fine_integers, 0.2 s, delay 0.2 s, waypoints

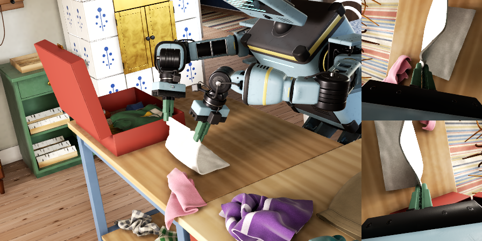R 638 -55 118, 34 30 -89, 94 0 35, 3. L 645 156 116, 33 -30 -90, -94 1 -34, 5. Base. Camera 1390 1459 791, -43 -82 -38, -86 51 -11
63799,-5481,11849,20801,21867,7104,280,64481,15599,11612,-20754,22060,-7061,461,0,0,0

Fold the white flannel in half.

63090,-5420,11753,20326,21551,7706,46,63808,15527,11529,-20279,21759,-7573,0,22,38,0
